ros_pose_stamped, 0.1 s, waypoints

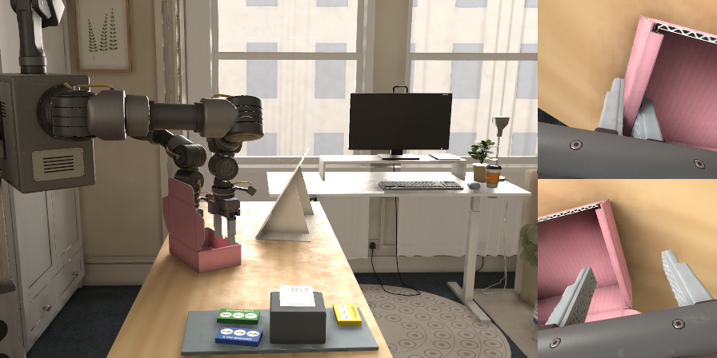R 498 -182 104, 1 0 -100, -6 -100 0, 70. L 507 44 25, 0 0 -100, -6 -100 0, 9. Base. Camera -328 -1518 603, 58 79 -20, 81 -59 0
right_pose: {position: {x: 0.4980, y: -0.1822, z: 0.1038}, orientation: {x: 0.999, y: -0.032, z: 0.004, w: 0.000}}
right_gripper: {position: 0.0698}
left_pose: {position: {x: 0.5066, y: 0.0437, z: 0.0249}, orientation: {x: 1.000, y: -0.031, z: 0.000, w: 0.000}}
left_gripper: {position: 0.0088}
base: {forward: 0.0000, left: 0.0000, turn_left: 0.000}

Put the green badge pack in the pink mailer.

right_pose: {position: {x: 0.4918, y: -0.2359, z: 0.1276}, orientation: {x: 1.000, y: -0.031, z: 0.002, w: -0.006}}
left_pose: {position: {x: 0.5068, y: 0.0436, z: 0.0234}, orientation: {x: 1.000, y: -0.029, z: -0.003, w: 0.007}}
left_gripper: {position: 0.0000}
base: {forward: 0.0002, left: 0.0000, turn_left: 0.001}
